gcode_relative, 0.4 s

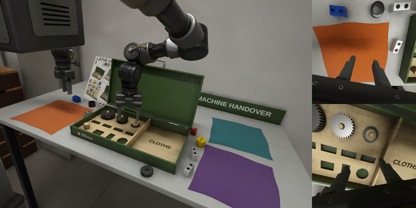R 365 -211 98, 0 0 -100, 33 -94 0, 70. L 453 172 131, 0 0 -100, -41 -91 0, 41. Base. Camera -266 -445 491, 89 16 -42, 22 -97 10

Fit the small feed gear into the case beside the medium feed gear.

T1 G91 G1 X-70.0 Y-51.0 Z0.3 A0.1 B-0.3 C-12.2 S69.5
